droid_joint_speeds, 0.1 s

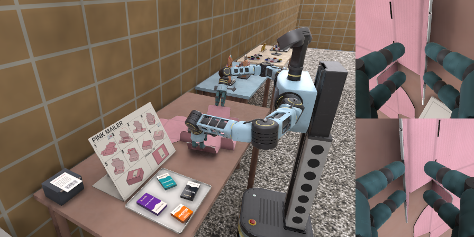R joints 69 73 -70 109 112 -72 -58, 442 -218 101, 1 56 -83, 2 83 56, 19, tips 19 -18 131, 19 18 131, -19 18 131, -19 -18 131. L joints 104 74 -110 100 -55 71 106, 454 267 101, -2 -56 -83, 2 83 -56, 20, tips 19 18 131, 19 -18 131, -19 -18 131, -19 18 131. Torso joints 601. Base. Camera 220 1323 789, 28 -84 -46, -95 -31 -2

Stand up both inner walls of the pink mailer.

[0.03, -0.05, 0.04, 0.02, -0.03, -0.06, 0.12, 0.84, 0.000, 0.000, 0.000, 0.000, 0.000, 0.000, 0.000, 0.000, 0.000, 0.000, 0.000, 0.000, 0.01, -0.02, 0.04, 0.04, -0.02, 0.03, 0.09, 0.83, 0.000, 0.000, 0.000, 0.000, 0.000, 0.000, 0.000, 0.000, 0.000, 0.000, 0.000, 0.000, 0.000, 0.000, 0.000, 0.00]
